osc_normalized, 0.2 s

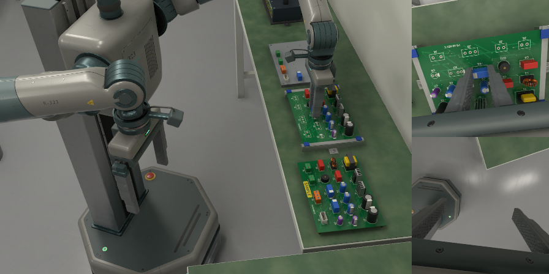R 386 -463 266, 0 0 -100, 0 -100 0, 128. L 622 126 47, 0 0 -100, -45 89 0, 28. Base. Camera 805 -1031 1039, -32 65 -69, 93 37 -7

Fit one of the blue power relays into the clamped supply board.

[0.000, 0.000, 0.000, 0.000, 0.000, 0.000, -1.00, 0.002, 0.003, -0.008, 0.000, 0.000, 0.000, 1.00, 0.000, 0.000, 0.000]
